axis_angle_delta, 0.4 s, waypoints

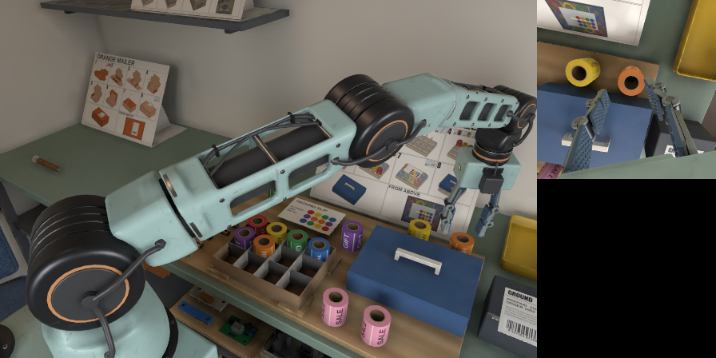R 677 -296 115, 8 5 -100, 46 -89 -1, 60. Base. Camera -111 -341 664, 69 49 -53, 57 -82 -3

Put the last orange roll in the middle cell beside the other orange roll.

position: 0.5 -0.6 -0.4; rotation: -0.54 -0.80 -0.26 0.8; gripper: 6.0
base: 0.0 0.0 0.0
